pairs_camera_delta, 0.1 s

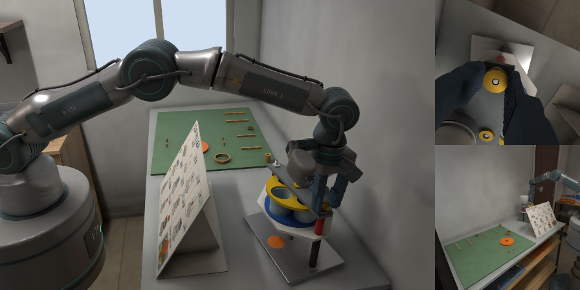R 242 144 775, 1 87 49, -97 13 -22, 29. Base. Camera 733, -1 -87 -49

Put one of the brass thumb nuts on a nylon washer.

position x=+1 y=-1 z=+7 rotation rx=+0.0 ry=+24.3 rz=+12.9 grip=-6 | base forward=+0 left=+0 turn_left=+0.0
